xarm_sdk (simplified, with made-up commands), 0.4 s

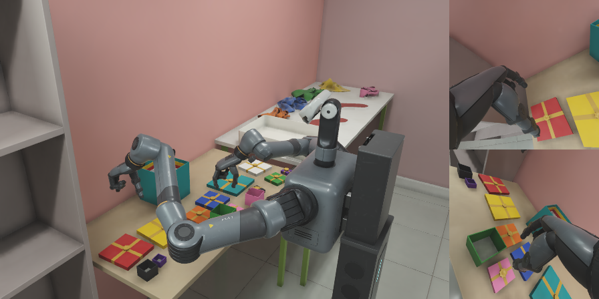R 466 -68 900, 1 1 -100, 86 51 1, 32, tips 17 13 124, 26 79 125, 6 44 75, -13 40 67. L 640 301 993, 0 0 -100, -97 -23 0, 62, tips 14 14 121, 27 -85 126, 6 -44 75, -13 -40 67. Base. Camera -288 1114 1698, 49 -77 -42, -84 -54 1
right.set_servo_cartesian([466.1, -68.3, 900.1, 179.2, 0.1, 120.7])
right.set_gripper_position(283)
right.move_thumb(17.0, 13.1, 123.8)
right.move_index(26.5, 79.3, 124.9)
right.move_middle(5.6, 43.8, 75.2)
right.move_ring(-13.1, 40.1, 66.9)
left.set_servo_cartesian([640.1, 300.7, 992.9, -180.0, 0.1, -76.9])
left.set_gripper_position(553)
left.move_thumb(14.5, 14.3, 121.1)
left.move_index(27.1, -85.4, 125.6)
left.move_middle(5.6, -44.0, 75.1)
left.move_ring(-13.1, -40.4, 66.9)
base.move(0.0, 0.0, 0.0)

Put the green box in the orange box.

right.set_servo_cartesian([439.0, -14.6, 857.9, 179.0, 0.0, 129.6])
right.set_gripper_position(287)
right.move_thumb(17.0, 12.9, 123.0)
right.move_index(26.4, 79.5, 124.9)
right.move_middle(5.6, 43.8, 75.7)
right.move_ring(-13.1, 39.9, 67.1)
left.set_servo_cartesian([640.3, 300.9, 992.7, -180.0, 0.0, -76.9])
left.set_gripper_position(556)
left.move_thumb(14.3, 14.5, 121.5)
left.move_index(27.2, -85.6, 125.6)
left.move_middle(5.6, -44.0, 75.4)
left.move_ring(-13.1, -40.4, 67.4)
base.move(0.1, 0.0, 0.0)
